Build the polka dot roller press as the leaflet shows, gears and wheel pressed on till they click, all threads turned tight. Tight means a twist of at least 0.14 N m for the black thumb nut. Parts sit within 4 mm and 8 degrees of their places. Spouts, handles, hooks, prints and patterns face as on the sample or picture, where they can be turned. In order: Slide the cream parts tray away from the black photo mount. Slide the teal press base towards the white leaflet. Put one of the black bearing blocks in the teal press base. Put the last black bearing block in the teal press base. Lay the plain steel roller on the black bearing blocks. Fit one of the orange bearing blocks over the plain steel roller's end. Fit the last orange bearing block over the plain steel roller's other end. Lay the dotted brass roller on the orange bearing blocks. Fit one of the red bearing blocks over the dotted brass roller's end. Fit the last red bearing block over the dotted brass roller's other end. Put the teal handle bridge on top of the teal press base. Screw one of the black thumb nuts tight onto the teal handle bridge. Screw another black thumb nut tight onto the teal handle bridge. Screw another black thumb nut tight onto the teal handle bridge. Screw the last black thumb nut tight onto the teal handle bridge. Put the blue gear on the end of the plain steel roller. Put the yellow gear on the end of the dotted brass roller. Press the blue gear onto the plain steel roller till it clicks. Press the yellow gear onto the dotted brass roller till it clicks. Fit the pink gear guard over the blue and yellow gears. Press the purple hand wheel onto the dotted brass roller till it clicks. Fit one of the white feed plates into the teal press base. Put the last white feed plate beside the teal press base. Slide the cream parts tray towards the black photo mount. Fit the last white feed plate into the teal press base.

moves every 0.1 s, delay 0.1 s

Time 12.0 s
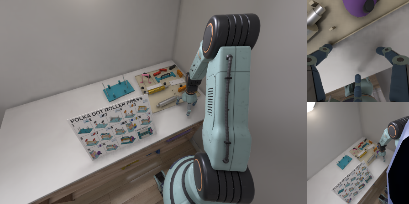C554 R562676362507599489583488445110t500426644i550529647m450529647e551537327 E474554

R514502469494498499500t500536500
R514503469494498499500t500536499
R514503469t500535499
R514503468495498499500t500534498
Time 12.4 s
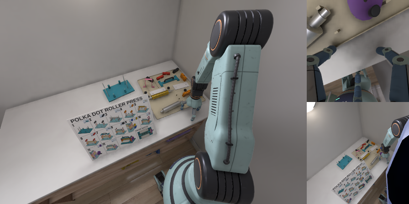C554 R567676352506599486583487446103t500437646i550529647m450529647e554535324 E474554

R514503468494498499500t500532497
R514503468494497499500t500530497
R513502469494497499500t500527497
R513502469494498499500t500524497
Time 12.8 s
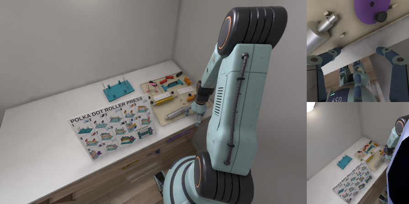C554 R572676341505598482584486447096t500447647i550529647m450529647e558533322 E474554

R513502469495498499500t500521497
R513502470495498499500t500519498
R513502470495498499500t500517498
R512502472495498499500t500516498
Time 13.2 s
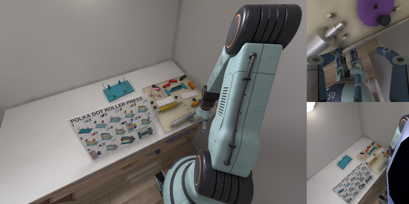C554 R577676330504598479584485447095t500449647i550529647m450529647e562532320 E474554

R510502475t500515499
R507502480496498499500t500514499
R505502485t500513499
R503502489t500513499
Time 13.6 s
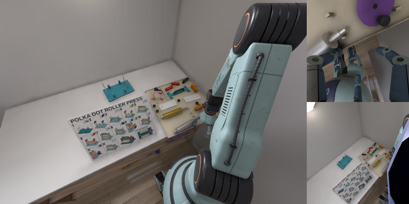C554 R580676324504597477584484448096t500446647i550529647m450529647e564531318 E474554

Rt500514499
Rt500514499
hold
Rt500514500
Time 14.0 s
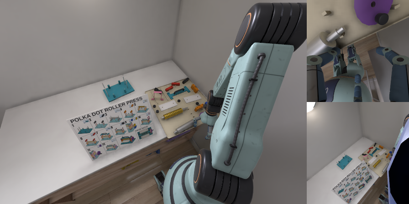C554 R581676323504597477583484447098t500444646i550529647m450529647e565531318 E474554

hold
Rt500514500
Rt500513500
hold
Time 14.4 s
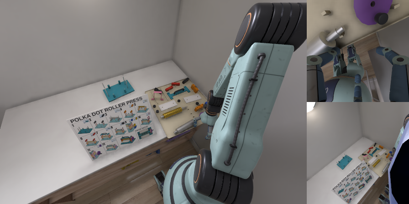C554 R581676323504597477583484447098t500443647i550529647m450529647e565531318 E474554

hold
Rt500513500
Rt500512500
hold
